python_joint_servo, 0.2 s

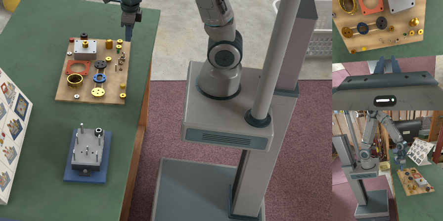R joints 1 19 -30 125 16 39 -42, 408 -178 160, 0 0 -100, 0 -100 0, 19. Torso joints 511. Base. Camera 195 1416 1286, 2 -73 -68, -99 -10 8
arm.servo_j([0.013, 0.338, -0.531, 2.189, 0.281, 0.676, -0.739])
arm.gripper.move(0.019)
torso.move(0.511)
base.move(0.000, 0.000, 0.000)

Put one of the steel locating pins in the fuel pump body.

arm.servo_j([0.012, 0.446, -0.467, 2.108, 0.353, 0.651, -0.720])
base.move(0.000, 0.000, -0.001)
